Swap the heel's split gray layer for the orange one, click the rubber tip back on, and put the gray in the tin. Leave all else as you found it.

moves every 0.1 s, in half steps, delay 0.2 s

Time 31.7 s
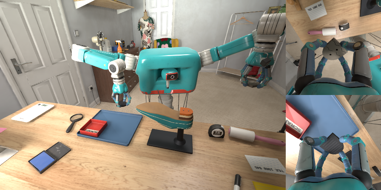C527 R466595419500600500596500472047t500470623i529500623m500531623r472500622e406531459 L610558380500600500404500473049t500531622i531500623m500469623r472500623e654519437

R572436462 Li468497483m497532485r528497486
R583456455501500498500 Li468497483m497532485r528497486
R591474451 Li468497483m497532485r528497486
R594486450e583486431 Li468497483m497532485r528497486
R596494451e587488438 Li468497483m497532485r528497486
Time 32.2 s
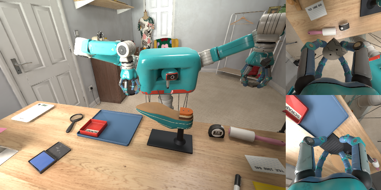C527 R483575410500600501596500472047t500470623i529500623m500531623r472500622e420523445 L610558380500600500404500473049t500531622i530500623m500469623r472500623e654519437

R594496450 Li468497484m497532485r529497487
R594498450m501468484 Li468497484m497532485r529497487
R594496450m501468484 Li468497483m497532485r529497486
R594496450m501468484 Lt500479492i468497483m497532485r529497486
R593496452497502501500m502468484r529500486e604506471 Li468497483m497532485r529497486
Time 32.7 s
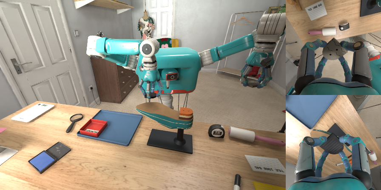C527 R509574395500600501596500472047t500470623i529500623m500531623r472500622e444522428 L610558380500600500404500473049t500531622i530500623m500469623r472500623e654519437

R592498453m502468484e605508479 Li468497483m497532485r529497486
R589500454498500499500m502468484e608514486 Li468497483m497532484r529497486
R576510459m502468484 Li468497483m497532484r529497486
R556520470m502468484 Li468497483m497532484r529497486
R534522482m502468484 Li468497484m497532485r529497486
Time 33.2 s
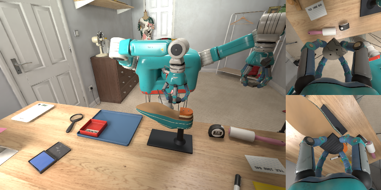C527 R535574382500600501596500471047t500470623i529500623m500531623r472500622e474525421 L610558380500600500404500473049t500531623i530500623m500469623r472500623e654519437

R518522491m502468484 Li468497484m497532485r529497486
R508514496m502468484 Li468497483m497532484r529497486
Rm502468484 Li468497483m497532484r529496486
Rm502468484 Li468497484m497532485r529496486
Rm502468484 Li468497484m497532485r529496486
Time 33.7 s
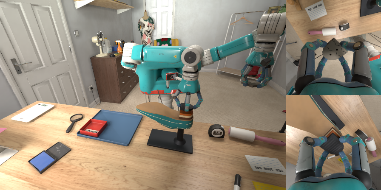C527 R544580376500600500596500471047t500470623i529500623m500531623r472500622e486531420 L610558380500600500404500473049t500531623i530500623m500469623r472500623e654519437

Rm502468484 Li468497484m497532485r529496486
Rm502468484 Li468497484m497532485r529496486
Rm502468484 Li468497484m497532485r529496486
Rt500523490m502468484 Li468497484m497532485r529496486
Rm502468484 Li468497484m497532485r529496486
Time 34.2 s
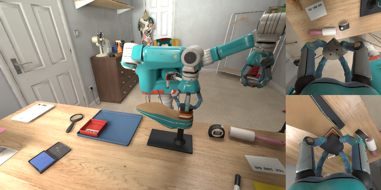C527 R544580376500600500596500471047t500470623i529500623m500531623r472500622e486530420 L610558380500600500404500473049t500531623i530500623m500469623r472500623e654519437

R501500503m503468484 Li468497484m497532485r529496486
R501504503500502500500m503468484 Li468497484m497532485r529496486
R501506503m503468484 Li468497484m497532485r529496486
R502506501m503468484 Li468497484m497532485r529496486
R502506501m503468484 Li468497484m497532485r529496486
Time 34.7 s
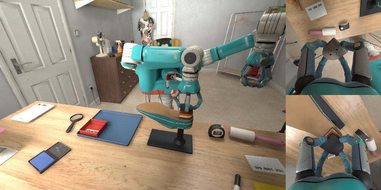C527 R544581377500600500596500471047t500470623i529500623m500531623r472500622e486531419 L610558380500600500404500473049t500531623i530500623m500469623r472500623e654519437

R499508502m503468484 Li468497484m497532485r529496486
R499508502m503468484 Li468497484m497532485r529496486
R499510502m503467484 Li468497484m497532485r529496486
R499514502m503467484 Li468497484m497532485r529496486
R499516502m503468483 Li468497484m497532485r529496486
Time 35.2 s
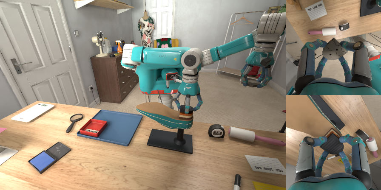C527 R544583377500600500595500470047t500470623i529500622m500531623r472500622e486532419 L610558380500600500404500473049t500531623i530500623m500469623r472500623e654519437

R499520502m503468483 Li468496484m497532485r529496486
R500498500500500500500m503468484 L500498500i469496484m497532485r529496486
Rt500522490m500468485r530500485 Li469496484m497532485r529496486
Li469496484m496532485r529496486
Li469496484m496532485r529496486
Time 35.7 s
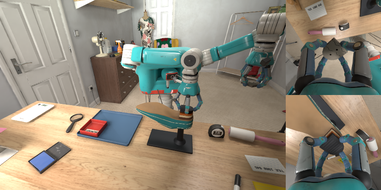C527 R544583377501600499595499470047t500470622i529500622m500531622r472500622e485532419 L610558381500600500404500473049t500531623i530500623m500469623r472500623e654519437

Li469496484m496532485r529496486
Li469496484m496532485r529496486
Lt500480492i469496484m496532485r529496486
R498496503502500501500 Li469496484m496532485r529496486
R498492503502498501500 Li469496484m496532484r529496485
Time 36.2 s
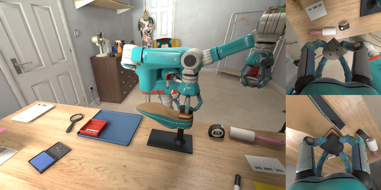C527 R544583376501600500595499470047t500470622i529500622m500531622r472500622e485532419 L610558380500600500404500473049t500531623i531500623m500469623r472500623e654519437

R501494503 Li469496484m496532484r529496485
R501498503 Li469496484m496532484r529496485
R499504502 Li469496484m496532484r529496486
R499506502 Li469496484m496532485r529496486
R499510502 Li469496484m496532485r529496486
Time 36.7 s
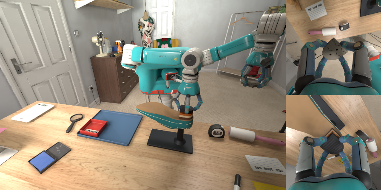C527 R544583377500600500596500471047t500470622i529500622m500531622r472500622e486532419 L610558380500600500404500473049t500531623i531500623m500469623r472500623e654519437

R500514500 Li469496484m496532484r529496486
R500518500 Li469496484m496532484r529496486
R499520502 Li469496484m496532484r529496486
R500498500 Li469496484m496532485r529496486
Li469496484m496532485r529496486
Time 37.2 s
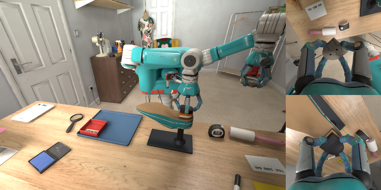C527 R544583377501600500596499471047t500470622i529500622m500531622r473500622e485532419 L610558381500600500404500473049t500531623i531500623m500469623r472500623e654519437

R500500500500500500500 Li469496484m496532484r529496486
R499500502 Li469496484m496532484r529496486
Li469496484m496532484r529496486
Li469496484m496532485r529496486
Li469496484m496532485r529496486
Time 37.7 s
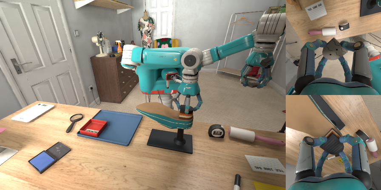C527 R544583377500600500596500471047t500470622i529500622m500531622r472500622e485532419 L610558380500600500404500473049t500531623i531500623m500469623r472500623e654519437

R499502502 Li469496484m496532484r529496486
Li469496484m496532484r529496486
R499500502 Li469496484m496532484r529496486
Li469496484m496532485r529496486
Li469496484m496532485r529496486
R501496503 Li469496484m496532484r529496486
R502498501 Li469496484m496532484r529496486
Li469496484m496532484r529496486
R500496500 Li469496484m496532485r529496486
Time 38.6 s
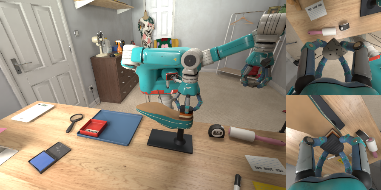C527 R544583377500600500596500471047t500470622i529500622m500531622r472500622e485532419 L610558380500600500404500473049t500531623i531500623m500469623r472500623e654519437

R499498497 Li469496484m496532485r529496486
R500500500 Li469496484m496532484r529496486
R501502503 Li469496484m496532484r529496486
R499504502 Li469496484m496532484r529496485
R500504500 Li469496484m496532484r529496485
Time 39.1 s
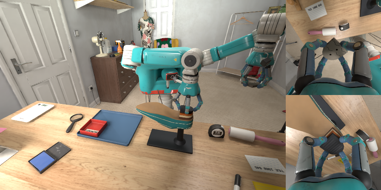C527 R544583376500600500596500471047t500470622i529500622m500531622r472500622e486533419 L610558380500600500404500473049t500531623i531500623m500469623r472500623e654519437

R502502501 Li469496484m496532484r529496485
Li469496484m496532485r529496486
R501504503 Li469496484m496532485r529496486
R501506503 Li469496484m496532484r529496486
R502508501 Li469496484m496532484r529496486
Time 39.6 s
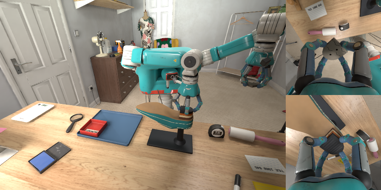C527 R544584376500600500596500471047t500470622i529500622m500531622r472500622e485533419 L610558380500600500404500473049t500531623i531500623m500469623r472500623e654519437

R502508501502500501500 Li469496484m496532484r529496485
Li469496484m496532484r529496485
R499510502 Li469496484m496532484r529496485
R499510502503498499500 Li469496484m496532485r529496486
Li469496484m496532485r529496486
